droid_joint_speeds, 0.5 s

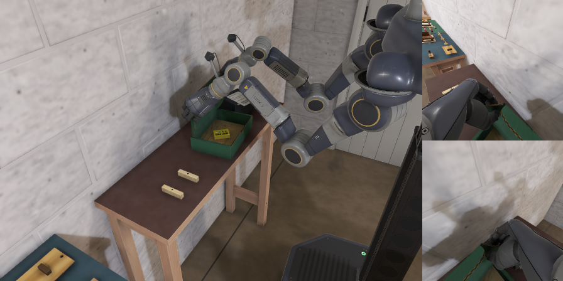R joints 5 41 -18 90 -9 -87 89, 645 -163 189, 53 42 -74, 47 -87 -15, 10, tips 15 35 124, 21 57 124, 4 63 126, -12 67 121, -28 59 109. L joints -27 43 12 85 -29 -83 85, 648 77 188, 52 -43 -74, -49 -86 15, 11, tips 14 -34 123, 21 -57 124, 3 -64 125, -12 -67 121, -28 -58 109. Torso joints 619. Base. Camera 147 944 767, 36 -73 -58, -91 -42 -4

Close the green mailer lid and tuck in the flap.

[0.23, -0.07, -0.08, 0.19, 0.22, 0.35, -0.68, 0.42, 0.000, -0.038, 0.001, 0.000, 0.040, 0.002, 0.000, 0.030, 0.000, 0.000, 0.027, 0.001, -0.001, 0.043, 0.000, 0.18, -0.12, -0.11, 0.24, 0.28, 0.30, -0.69, 0.43, 0.001, 0.037, 0.002, 0.000, -0.040, 0.001, 0.000, -0.031, 0.000, 0.000, -0.026, 0.002, 0.000, -0.046, 0.000, 0.000, 0.000, 0.000, 0.000]
